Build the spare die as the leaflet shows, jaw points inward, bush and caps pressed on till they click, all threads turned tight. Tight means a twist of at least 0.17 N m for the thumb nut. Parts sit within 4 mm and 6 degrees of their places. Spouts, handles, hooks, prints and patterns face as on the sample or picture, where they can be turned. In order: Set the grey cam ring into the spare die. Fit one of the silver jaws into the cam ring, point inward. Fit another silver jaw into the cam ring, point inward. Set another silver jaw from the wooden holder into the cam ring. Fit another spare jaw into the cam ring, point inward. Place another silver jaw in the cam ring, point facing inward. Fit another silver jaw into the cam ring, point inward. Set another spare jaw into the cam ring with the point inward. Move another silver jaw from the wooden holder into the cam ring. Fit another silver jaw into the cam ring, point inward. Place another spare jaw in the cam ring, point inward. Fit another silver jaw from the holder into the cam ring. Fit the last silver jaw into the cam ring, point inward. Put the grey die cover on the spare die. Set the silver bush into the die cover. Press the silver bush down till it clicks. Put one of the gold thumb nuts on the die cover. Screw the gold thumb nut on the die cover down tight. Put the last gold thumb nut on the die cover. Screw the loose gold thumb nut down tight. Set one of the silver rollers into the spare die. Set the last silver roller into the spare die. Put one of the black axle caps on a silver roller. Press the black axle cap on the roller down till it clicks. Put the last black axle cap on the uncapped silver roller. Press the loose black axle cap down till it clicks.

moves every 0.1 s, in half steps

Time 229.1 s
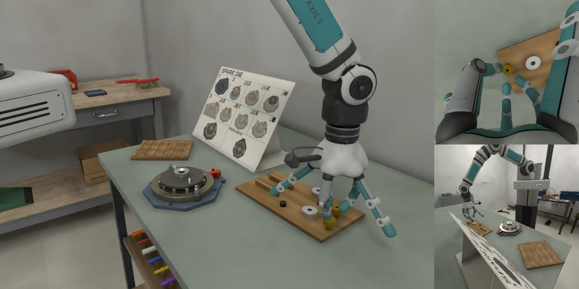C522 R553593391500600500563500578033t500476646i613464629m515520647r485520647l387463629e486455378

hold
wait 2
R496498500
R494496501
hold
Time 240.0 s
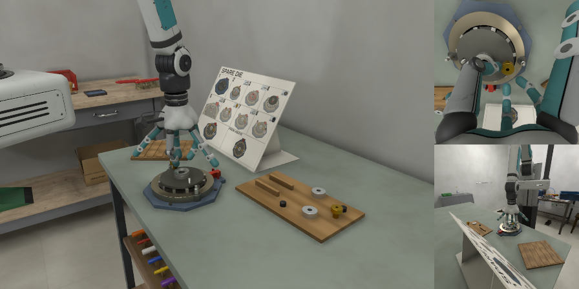C522 R470590451500600500532500595038t500472647i613463629m516522647r484522647l389464631e446435416

R461500515t500499500
R471500532
R495500540
R517498540t500503499
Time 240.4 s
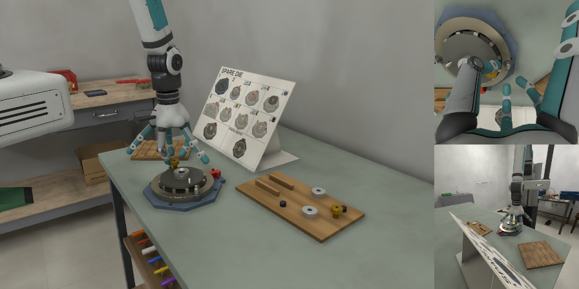C522 R466591458500600499533501595040t500470647i613463629m516522647r484522647l389464631e442436420

R538498521t500504499
R548498498
R539498471
R518498455
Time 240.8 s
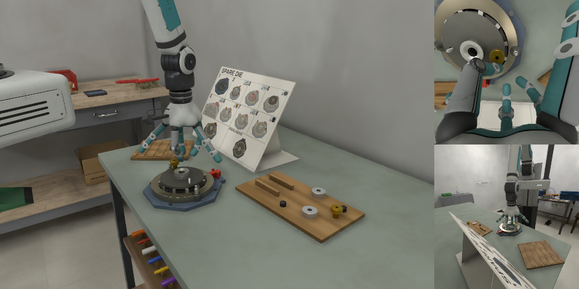C522 R474590456500600500533500595036t500476645i613463629m516522647r484522647l389464631e446437419

R492498455
R471500465t500497501
R459500487t500496502
R455500508
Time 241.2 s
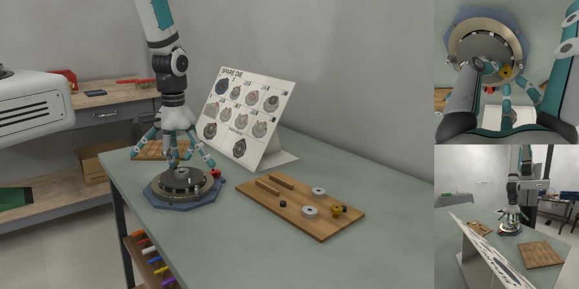C522 R468590451500600500532500595039t500472647i613463629m516522647r484522647l389464631e445435417

R469500532
R488500541
R517498538t500502499
R536498525t500503499
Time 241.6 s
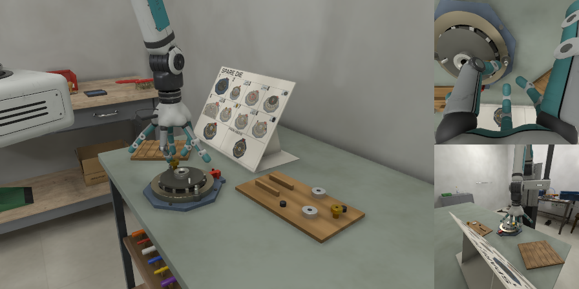C522 R467591459500600499533500594039t500472647i613463629m516522647r484522647l389464631e443436420

R546498500t500503499
R545498472t500501499
R520498456
R494498453t500498500
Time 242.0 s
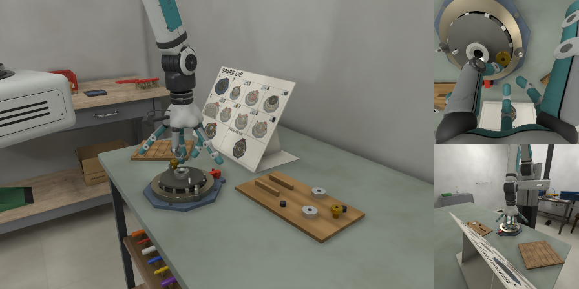C522 R474590454500600500533500595036t500475645i613463629m516522647r484522647l389464631e447437418

R471498465t500498501
R462500479t500497501
R469502485t500498501
R485502487
